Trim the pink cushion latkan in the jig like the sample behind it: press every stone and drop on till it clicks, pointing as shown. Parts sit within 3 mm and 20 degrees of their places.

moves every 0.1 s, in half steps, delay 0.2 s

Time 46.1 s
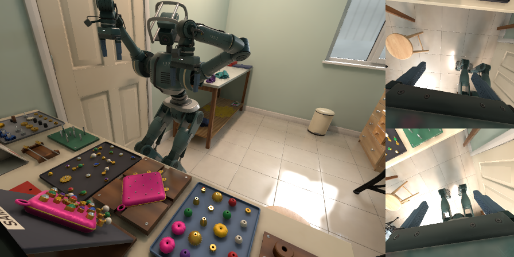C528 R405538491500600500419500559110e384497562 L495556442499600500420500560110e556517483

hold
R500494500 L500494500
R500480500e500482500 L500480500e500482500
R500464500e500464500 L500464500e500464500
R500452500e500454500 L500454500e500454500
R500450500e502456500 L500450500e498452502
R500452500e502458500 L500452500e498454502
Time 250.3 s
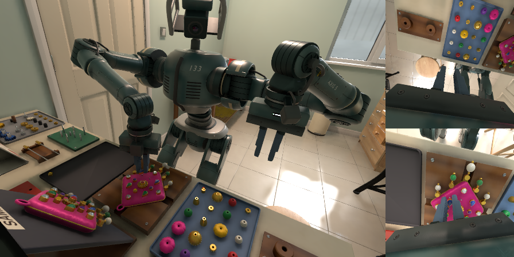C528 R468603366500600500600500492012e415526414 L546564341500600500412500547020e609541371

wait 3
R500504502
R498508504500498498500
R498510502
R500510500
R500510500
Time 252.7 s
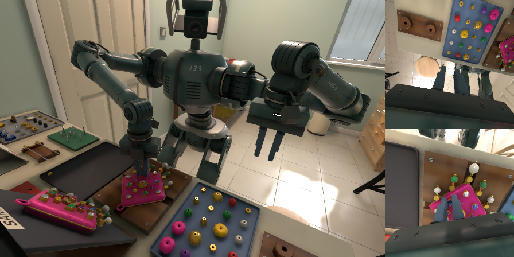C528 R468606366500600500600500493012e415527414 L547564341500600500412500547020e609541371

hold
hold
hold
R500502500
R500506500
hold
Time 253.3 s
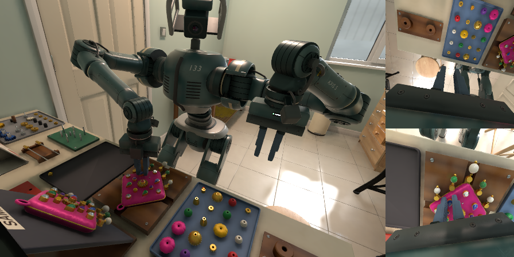C528 R468606366500600500600500493012e415527414 L547564341500600500412500547020e609541371

R500504502500500500510
R500502502500500500508
hold
hold
hold
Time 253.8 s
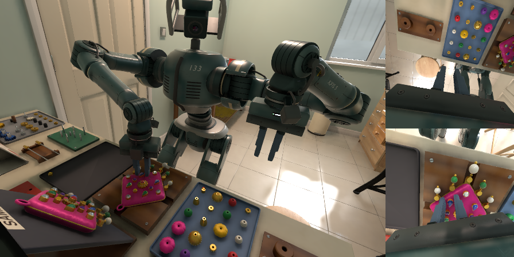C528 R468606366500600500600500493020e414527414 L547564341500600500412500547020e609541371

hold
R500488498
R498476498500498500494
R488470499500492500500
R476474501500482500500
R452482501500466502500
R430488500500450502500
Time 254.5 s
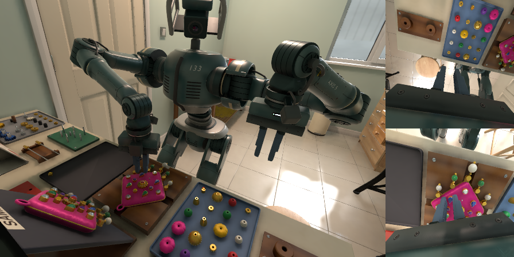C528 R466602366500600500600500497014e412525416 L547564341500600500412500547020e609541371

R408490499500434500500
R394492500500424500500
R384494502502416500500
R378498501502410502500
R376502501500408502500
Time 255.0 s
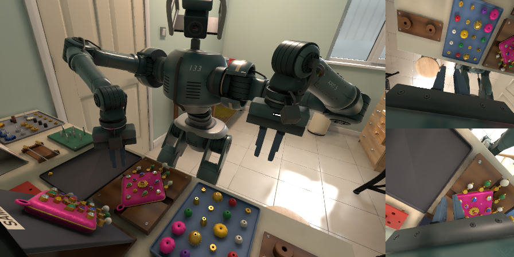C528 R444598366500600500586500550014e398527426 L547564341500600500412500547020e609541371

R376504501500410502500
R382512501502412500500
R388518500502416500500e476518529
R402526501500428502500
R418526499500440502500
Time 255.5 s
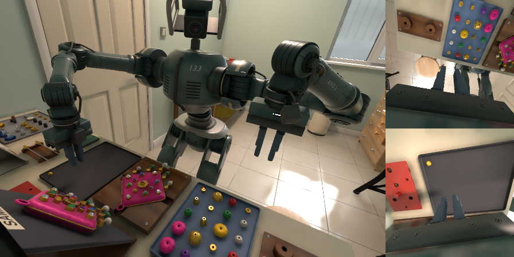C528 R412600366500600500523500597014e388533437 L547564341500600500412500547020e609541371

R444526501500456502500
R466522500500472500500
R484516499500486500500
R494510500
R500504500
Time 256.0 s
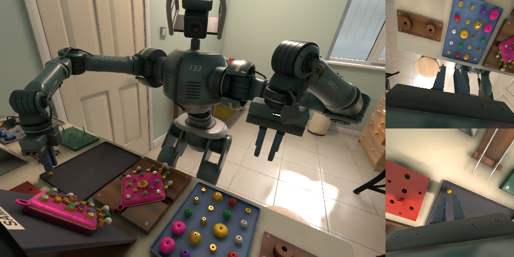C528 R395606366500600500481500598014e386537439 L547564341500600500412500547020e609541371

hold
hold
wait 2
R500498500500516500500
R498494500500534500500
R498494500500558500500
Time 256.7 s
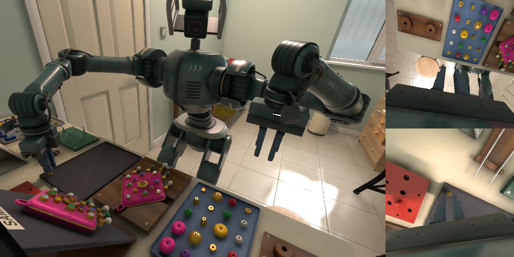C528 R395607366500600500482500598014e386538439 L547564341500600500412500547020e609541371

R496498500500578500500
R496502500500590500500
R496504500500588500500
R498504500498568500500e502490496
R498504500500546500500
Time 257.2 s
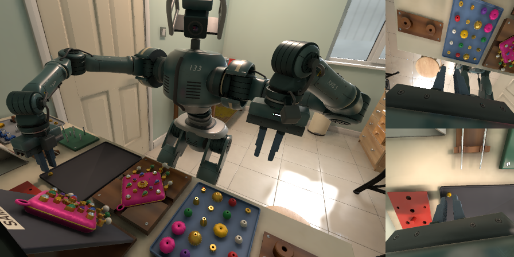C528 R394606366500600500544500590014e386537439 L547564341500600500412500547020e609541371

R500502500500524500500
hold
hold
hold
hold
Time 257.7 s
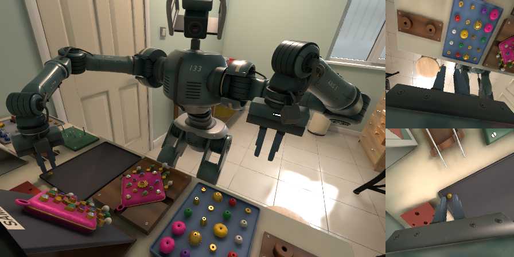C528 R394607366500600500568500573014e386536439 L547564341500600500412500547020e609541371

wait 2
R500498500500484500500
R500494500500462500500
R502496500500436500500
R504498502500414500500
R504502502502402500500
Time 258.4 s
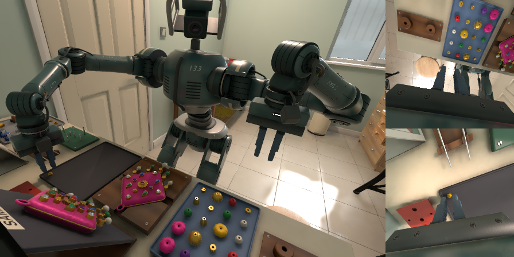C528 R394606366500600500546500589014e386536439 L547564341500600500412500547020e609541371

R504502500502402500500
R502504500500422500500
R502504500500448500500
R500502500500474500500
R500502500
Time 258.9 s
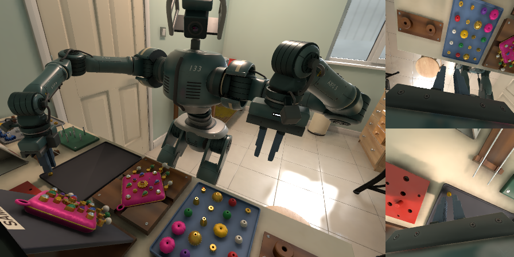C528 R395607366500600500474500597014e385538440 L547564341500600500412500547020e609541371

hold
R500500500500500500500
R500500500
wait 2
R500506500
R500512500
R500516500
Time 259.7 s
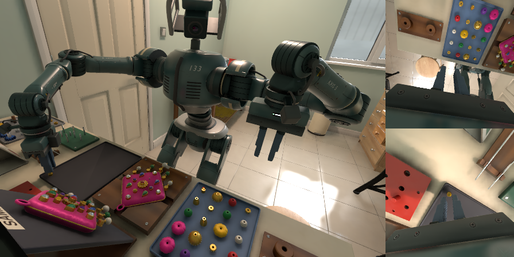C528 R395607366500600500471500596014e385538440 L547564341500600500412500547020e609541371

R500518500
R500516500
R500512500
R500508500
hold
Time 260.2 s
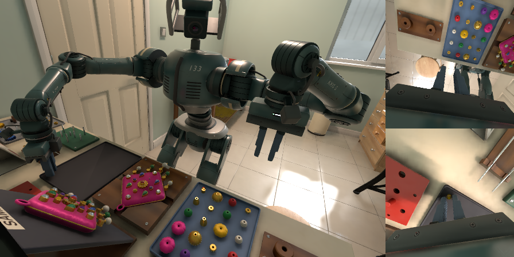C528 R395611366500600500471500596014e386540439 L547564341500600500412500547020e609541371

hold
R502500500500500500485
hold
hold
hold
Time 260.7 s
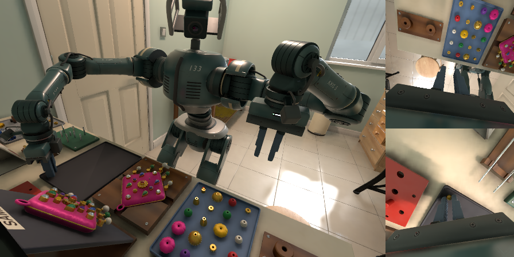C528 R395612366500600500471500596011e386541439 L547564341500600500412500547020e609541371

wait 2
R500488500
R502474500
R512462499500496500500
R526458497500492500500
R552460495500486500500e508472492
R576464494500480500500
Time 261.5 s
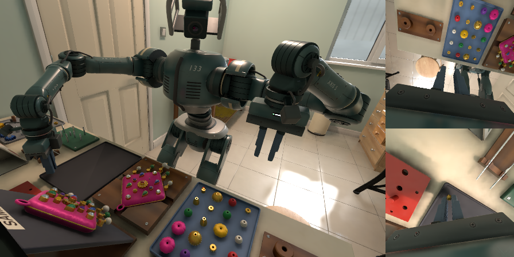C528 R397606366500600500469500595010e386537439 L547564341500600500412500547020e609541371

R601472494502472500500
R616480494502466498500
R629488493500464498500
R635494491500462500500
R639500492500462500500e553492445
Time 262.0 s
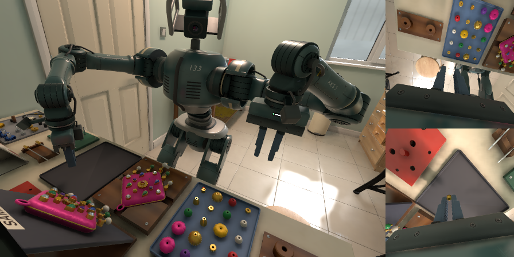C528 R421599365500600500447500585010e392533431 L547564341500600500412500547020e609541371

R639504492500462498500e561496441
R631506493500464498500e565502444
R625510493500466498500e569510446
R608514494500470500500e565510456
R590514495498474500500e558510463
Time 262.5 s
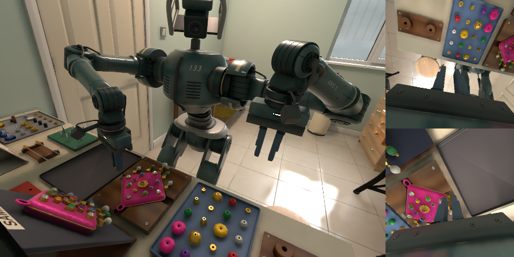C528 R457599363500600501422499562010e409533416 L547564341500600500412500547020e609541371

R562512495498482500500e541508476
R538510498500490498500
R518506499500496498500
R506504500
R500502500
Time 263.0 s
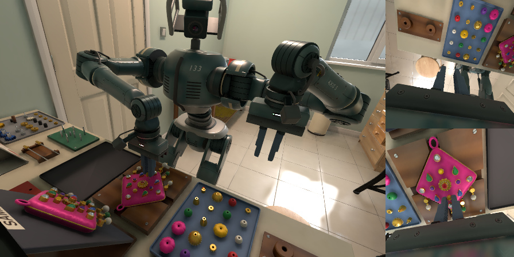C528 R475602362500600500412500548010e419535410 L547564341500600500412500547020e609541371

hold
hold
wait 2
R498504502
R498508502
R498510502
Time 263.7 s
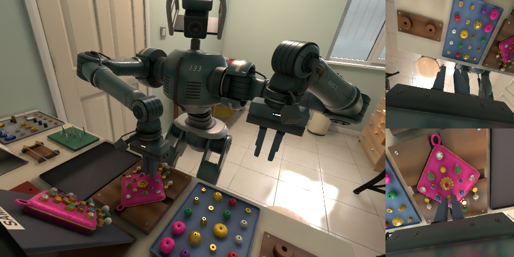C528 R475603362500600500412500548010e418535410 L547564341500600500412500547020e609541371

R500508500
R500508500
R500510500
R500514500
R500516500
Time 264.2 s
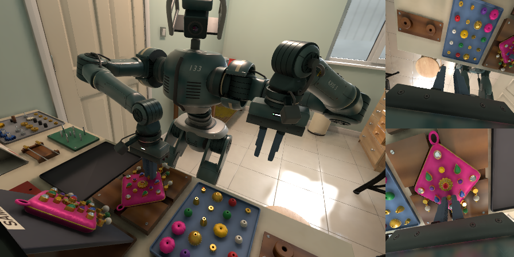C528 R475605363500600500412500548010e418536410 L547564341500600500412500547020e609541371

R500522500
R500528500
R500532500
R498534500502498500500
R498536500
